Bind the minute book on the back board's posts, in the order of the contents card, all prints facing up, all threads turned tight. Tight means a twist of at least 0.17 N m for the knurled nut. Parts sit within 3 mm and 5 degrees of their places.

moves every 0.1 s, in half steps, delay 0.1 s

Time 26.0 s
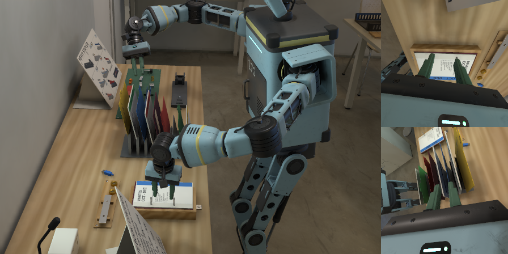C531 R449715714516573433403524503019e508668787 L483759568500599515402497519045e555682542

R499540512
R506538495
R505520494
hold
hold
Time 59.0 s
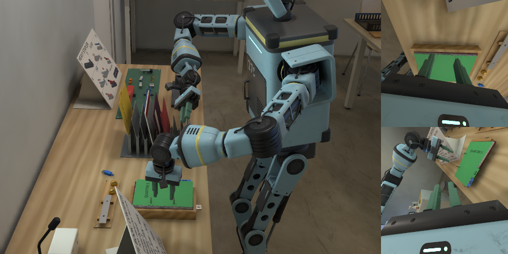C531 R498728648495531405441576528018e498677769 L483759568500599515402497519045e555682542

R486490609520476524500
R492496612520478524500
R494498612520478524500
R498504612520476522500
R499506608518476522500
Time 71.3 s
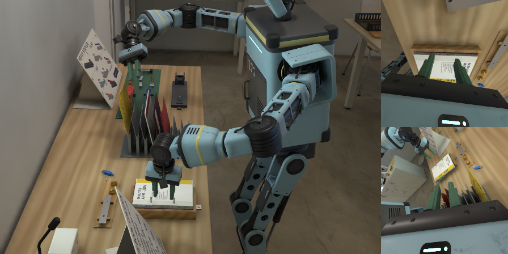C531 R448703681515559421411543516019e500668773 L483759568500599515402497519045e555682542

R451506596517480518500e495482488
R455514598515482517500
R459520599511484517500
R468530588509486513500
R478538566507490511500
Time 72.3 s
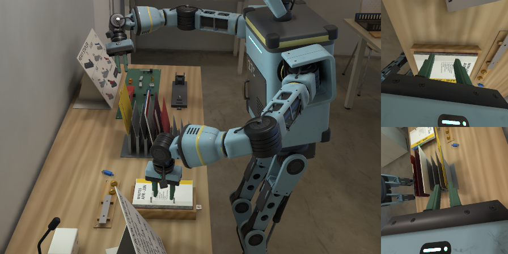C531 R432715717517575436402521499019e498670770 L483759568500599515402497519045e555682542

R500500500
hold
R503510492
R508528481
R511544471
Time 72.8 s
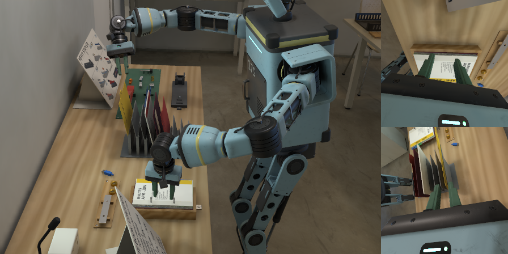C531 R433717716517575436402521499019e498671770 L483759568500599515402497519045e555682542

R513552465
R511546469
R508534479
R503518488
hold
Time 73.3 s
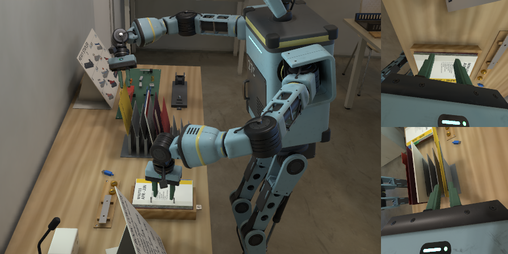C531 R436728709517575436402521499019e498676770 L483759568500599515402497519045e555682542

hold
R500500500500500500482
hold
hold
hold
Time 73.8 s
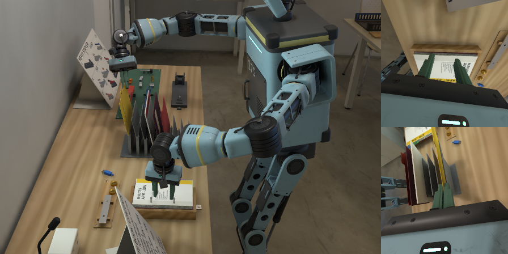C531 R436729709517575436402521499001e498677769 L483759568500599515402497519045e555682542

R500496500
R498478498
R495456493e496472498
R494438479e493464487
R493430461
R494430449498500502500
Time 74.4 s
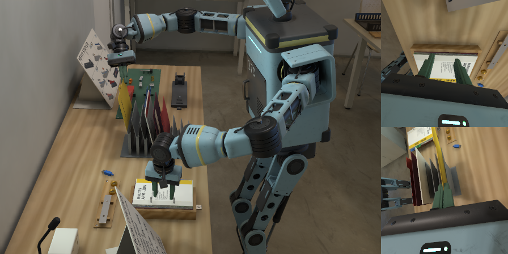C531 R435721706517575436402521499000e498672768 L483759568500599515402497519045e555682542

R495442443496502502500
R495450441492504499500
R493456437490504499500
R494466433488506501500
R494470429486510501500
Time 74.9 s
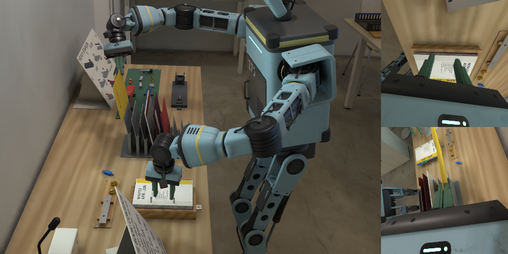C531 R434706693515572433402521500000e495666761 L483759568500599515402497519045e555682542

R496478429484512499500
R498484428484512499500
R498490428482516498500
R500492426480518498500e499510494
R504498426478520496500
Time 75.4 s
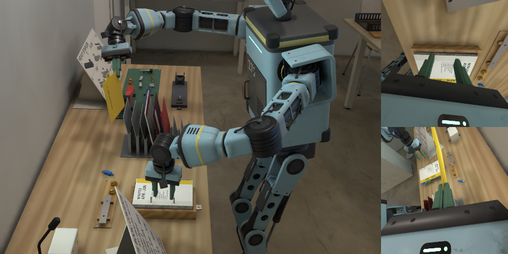C531 R432699671507561421403522509000e494668755 L483759568500599515402497519045e555682542

R506502426478522496500
R510508429476524494500
R514510429477524492500
R518516431477526490500
R522518434477526490500
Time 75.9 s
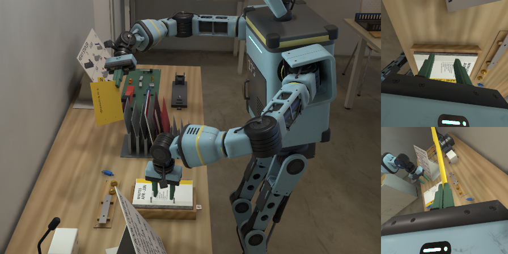C531 R434701651492544410408530523000e494674754 L483759568500599515402497519045e555682542

R526522438477526488500
R527528440477526486500
R533532445477526484500
R537538449477526482500
R544544454479526482500
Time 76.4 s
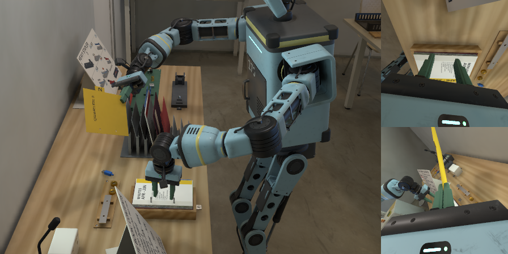C531 R441707635475528407419546536000e494680750 L483759568500599515402497519045e555682542

R550550458481526482500
R555554463482526480500e501528466
R563562467482524476500e507552466
R569564472482522476500
R572564476482522476500
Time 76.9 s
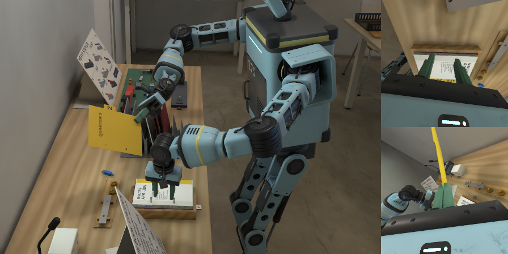C531 R456722622455517412442569543000e494686741 L483759568500599515402497519045e555682542

R578566479480520474500
R582562481478516474500
R584562483478514476500e544590478
R586560485476514476500e550586476
R583560487476512474500
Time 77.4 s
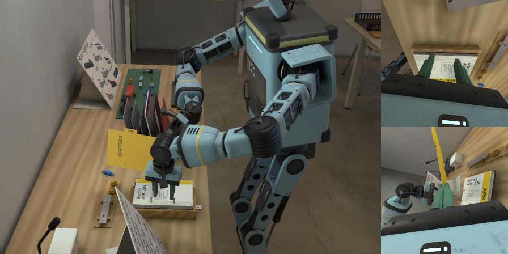C531 R478740617444513418468587536000e503710735 L483759568500599515402497519045e555682542

R577558487476512474500
R569554488476510478500
R561548487480510480500
R547542486483508482500
R534538483487506487500
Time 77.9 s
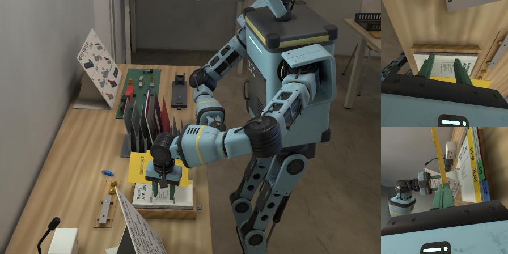C531 R497754614438510422490598520000e519730729 L483759568500599515402497519045e555682542

R512530481493504493500e520512474
R496520482
R491510487
R498504496
hold
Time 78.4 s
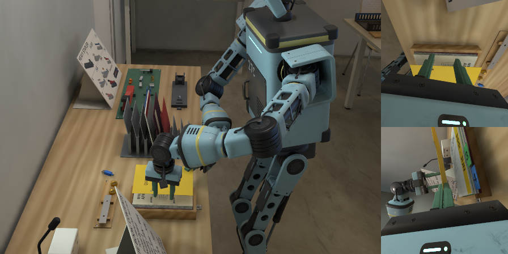C531 R501762609436508424499599512000e525734723 L483759568500599515402497519045e555682542

hold
R499508494500498498500
R497516488
R499516490
R502512496
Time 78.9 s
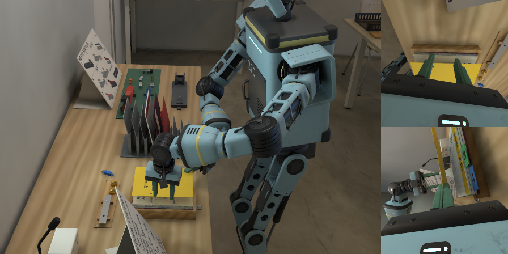C531 R501764607437509423500599512000e526734721 L483759568500599515402497519045e555682542

R500512500
R500514500502500500500
R500516498508500499500
R500516498514500499500
hold
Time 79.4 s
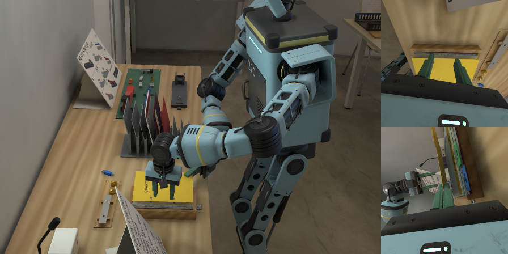C531 R501768607437511423500599515000e527735720 L483759568500599515402497519045e555682542

R500502500504500500500
hold
hold
R500500500500500500518
hold
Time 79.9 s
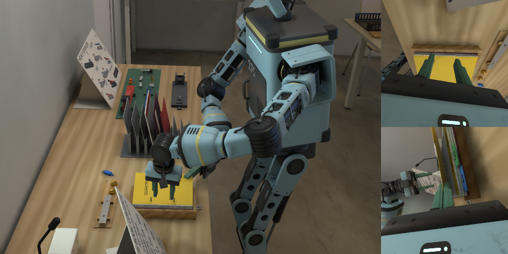C531 R501769606437515424500598519000e527734720 L483759568500599515402497519045e555682542

hold
hold
R502500500
R518500502
R536500505
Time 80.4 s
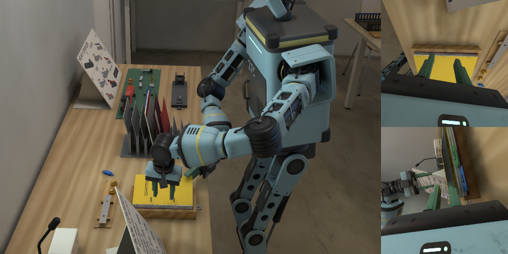C531 R501769607437515424500598519018e527734720 L483759568500599515402497519045e555682542

R553498509
R561494513e517512510
R541480516501494506500e494500518
R511464515505486514500e470484525
R481450514508480519500e445466535
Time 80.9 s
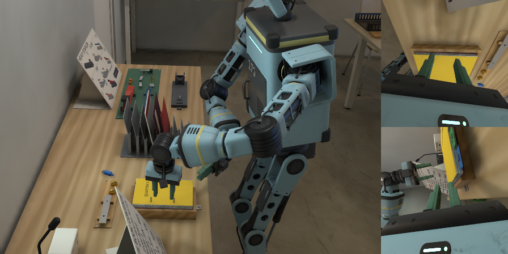C531 R513768609437515424499598519018e529737723 L483759568500599515402497519045e555682542

R460438517510476523500e430448540
R446430521512474525500e422432547
R436424524512474523500e419418549
R433424528512474523500e425410552
R435428532514474523500e433404552
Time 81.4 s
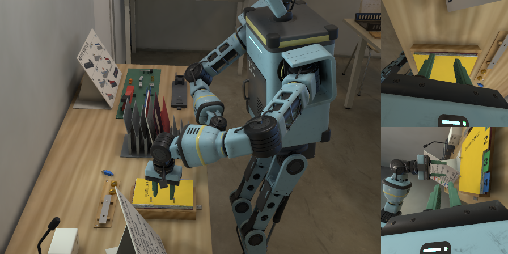C531 R503750615453511412473593526018e511721734 L483759568500599515402497519045e555682542

R434430538516474521500e443398555
R436434543518474522500e455396556
R439436551518476522500e469398559
R442442561520476520500
R446452572522476520500
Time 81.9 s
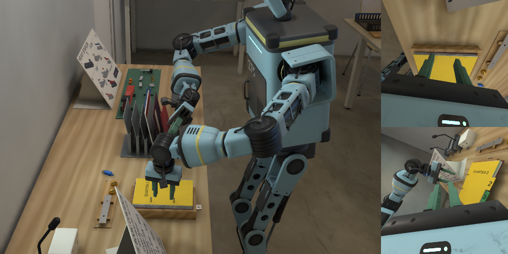C531 R485731626472518405448580530018e497694750 L483759568500599515402497519045e555682542

R447460582522476520500
R450470588523476518500
R454478594523478518500
R459484597523476518500
R463486599523476518500
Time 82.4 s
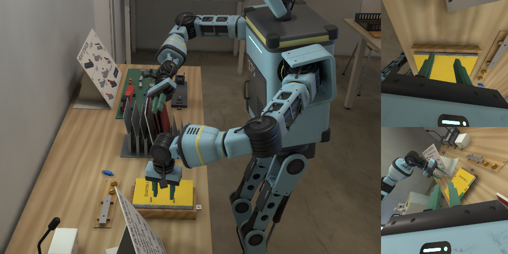C531 R471721649489534407428562531018e499678770 L483759568500599515402497519045e555682542

R467490602523476518500
R471492604523474516500
R473494606521472516500
R475496606521472516500
R479498607521472516500
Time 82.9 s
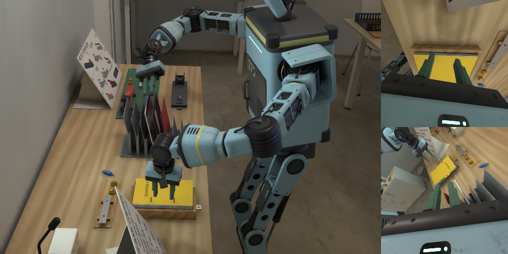C531 R463717675502550414414544524018e507676785 L483759568500599515402497519045e555682542

R482498609521472516500
R484502611523474516500e516476521
R486506609523474514500e513476517
R490512595519476512500
R495526578517482510500
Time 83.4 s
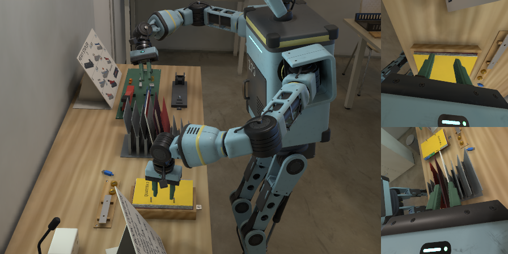C531 R458717705513567427404527508018e512671792 L483759568500599515402497519045e555682542

R503536538509490507500
R508544505504496502500
R507532495
hold
hold
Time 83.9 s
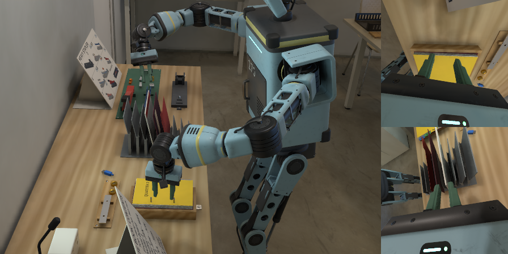C531 R458725718517575436402521499018e513673793 L483759568500599515402497519045e555682542

hold
R503520486
R506540472
R511552465
R511550465
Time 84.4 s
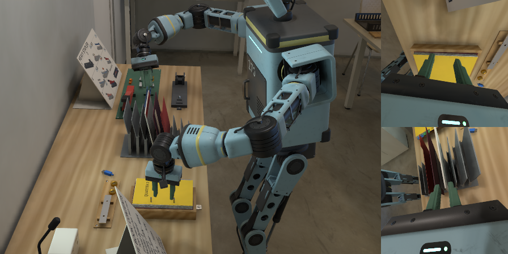C531 R459730715517575436402521499018e512675792 L483759568500599515402497519045e555682542

R508540475
R505526484
R503514492
hold
hold
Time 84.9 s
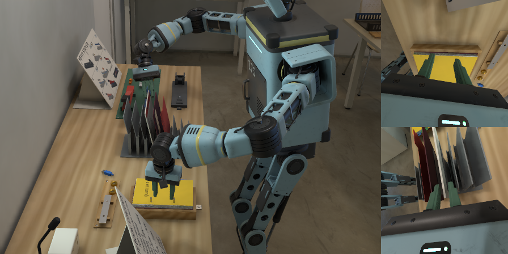C531 R461739709516575436402521499018e511679789 L483759568500599515402497519045e555682542

R500500500500500500482
hold
hold
hold
R500496500
R498478498e498484500
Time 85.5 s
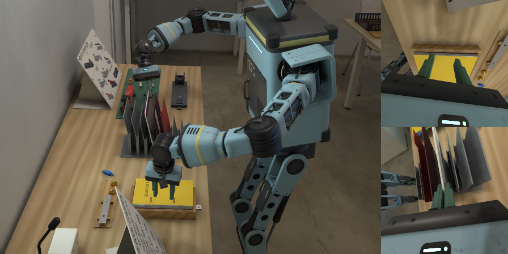C531 R461739709517575436402521499004e511679789 L483759568500599515402497519045e555682542

R495456493
R494436477
R494430459498500500500
R489432439494502497500
R489446423490504495500
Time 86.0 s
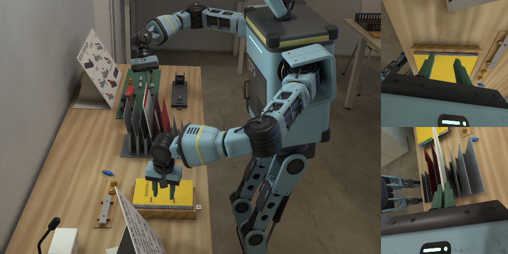C531 R459725702516575436402521500004e509673788 L483759568500599515402497519045e555682542

R486458410486510495500
R483468400487516493500e468496451
R483480394485520489500e469498445
R486490390485522489500
R491498391485526487500
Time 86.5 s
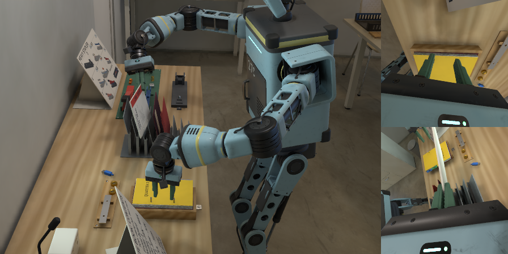C531 R455716676513565425405529510004e500672775 L483759568500599515402497519045e555682542

R499508392487528483500
R511514397490528479500
R525518402490528477500
R536524411490526475500
R546530416492526473500
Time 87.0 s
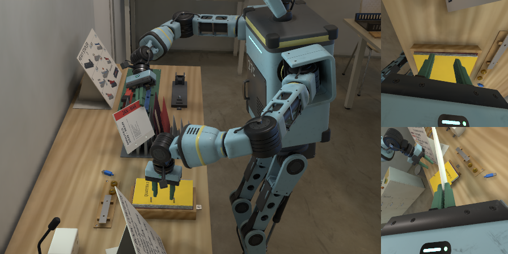C531 R458719647503556417417548529004e495674759 L483759568500599515402497519045e555682542

R551536424494526473500
R556540431494524473500
R560546439492524473500
R563550447490524473500
R562552455488524473500
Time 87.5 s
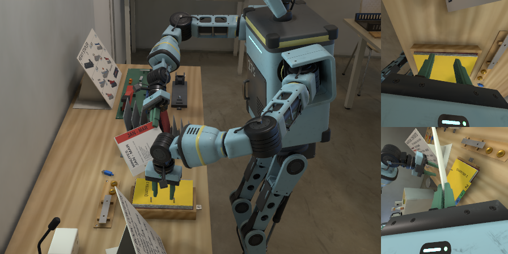C531 R472730628496551414441568543004e492672745 L483759568500599515402497519045e555682542

R557554463488524475500
R555552473486524479500e502520454
R552550480483526482500e505538466
R549546486481528484500
R547540486479528486500
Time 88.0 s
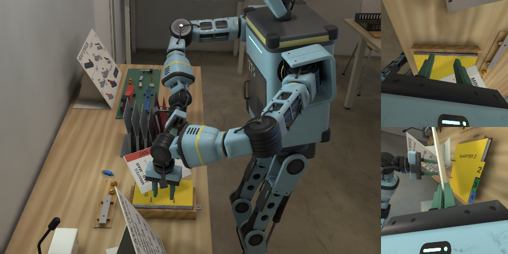C531 R486743620486542410466583544004e492674730 L483759568500599515402497519045e555682542

R541538486479528488500
R539534485477528488500
R533528487477528490500
R529526488479528492500e530578479
R525522490478530494500e534572475
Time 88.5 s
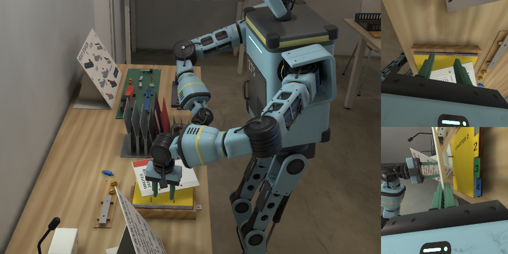C531 R497754616465527410487594533004e497696726 L483759568500599515402497519045e555682542

R521520490478530496500
R517516489480528496500
R513514489482526496500
R507516489486522497500
R501514484490516497500
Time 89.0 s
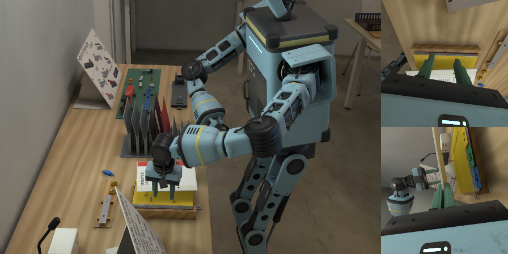C531 R503760613441512420499599515004e508714719 L483759568500599515402497519045e555682542

R494516481494510499500
R490516481
R493510487
hold
hold
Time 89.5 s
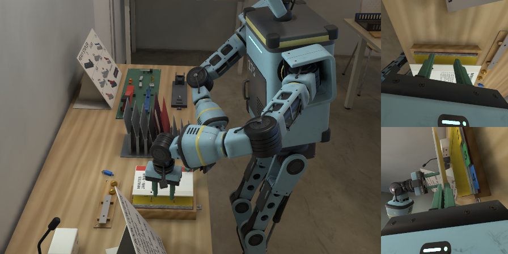C531 R501763608436509423500599512004e514720714 L483759568500599515402497519045e555682542

hold
R499504494
R497508488
R499510490500500502500
R500510496
R500512500
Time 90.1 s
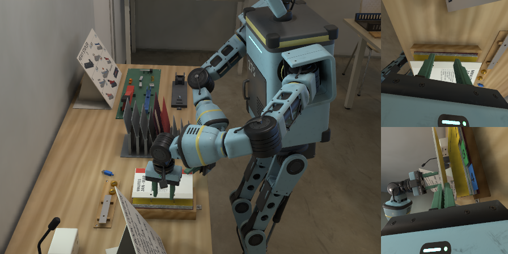C531 R501765607436509423500599512004e515721712 L483759568500599515402497519045e555682542

R500514500e503500492
R502514500508500501500
R500510498514500501500
R498504498510500501500
hold
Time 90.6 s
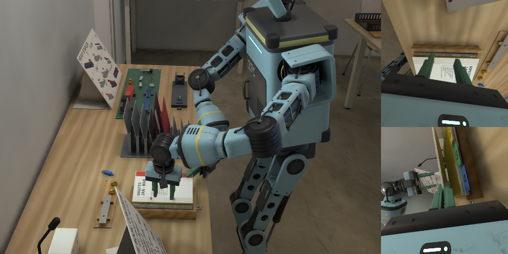C531 R501768607436513424499598517004e516721710 L483759568500599515402497519045e555682542

R502500500
hold
hold
hold
R500500500500500500515
hold
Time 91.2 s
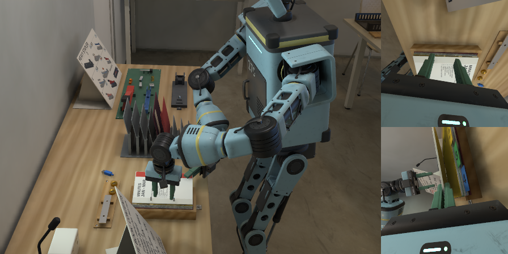C531 R501769606436514424499598519006e516720710 L483759568500599515402497519045e555682542

hold
hold
R508500501
R526498504
R546498506
R561498511
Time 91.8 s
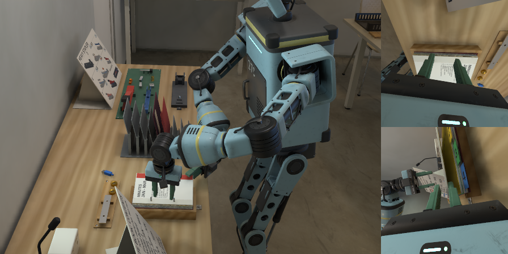C531 R503768607436514424500598519019e516721710 L483759568500599515402497519045e555682542

R559494515504494500500e499502506
R540488520512482503500
R516482527520472506500
R499476536522468506500
R486466543522468506500
